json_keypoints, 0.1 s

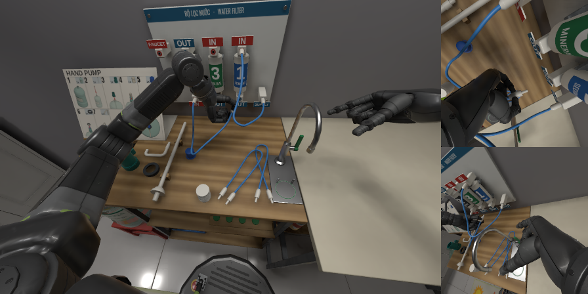R 525 -157 244, -28 81 -52, 95 15 -28, 72, tips 15 -12 123, 15 106 124, 6 44 74, -10 40 66, -21 39 60. L 609 128 160, 39 -81 -43, 5 -45 89, 2, tips 17 -34 106, 19 -57 108, 7 -45 63, -10 -43 56, -22 -42 51. Base. Head 18 39. Camera 176 26 481, 61 24 -75, 30 -95 -6
{"right": {"points": [558.9, -253.9, 306.6, 481.4, -164.0, 257.3, 568.4, -150.0, 231.5], "thumb": [15.1, -12.3, 123.0], "index": [15.3, 105.6, 123.7], "middle": [6.0, 43.6, 74.3], "ring": [-10.1, 40.0, 66.5], "little": [-21.2, 38.9, 59.9]}, "left": {"points": [561.3, 225.0, 212.0, 609.1, 122.9, 169.5, 608.0, 132.6, 150.3], "thumb": [17.1, -34.2, 106.2], "index": [18.6, -56.7, 108.2], "middle": [6.6, -44.6, 63.0], "ring": [-10.3, -43.1, 56.2], "little": [-22.0, -42.0, 51.0]}, "base": [0.0, 0.0, 0.000], "head": [0.312, 0.681]}

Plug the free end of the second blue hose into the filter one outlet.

{"right": {"points": [558.8, -253.9, 306.7, 481.4, -164.0, 257.4, 568.2, -150.0, 231.7], "thumb": [14.9, -12.0, 123.1], "index": [15.6, 105.7, 124.2], "middle": [5.7, 43.1, 74.4], "ring": [-10.1, 40.0, 66.2], "little": [-21.7, 39.0, 59.6]}, "left": {"points": [578.0, 213.2, 195.2, 636.7, 112.8, 164.0, 634.0, 119.1, 145.2], "thumb": [20.6, -56.9, 92.0], "index": [23.5, -34.8, 91.8], "middle": [6.6, -44.6, 62.9], "ring": [-10.6, -42.5, 55.7], "little": [-21.7, -42.0, 51.1]}, "base": [0.1, 0.0, 0.000]}
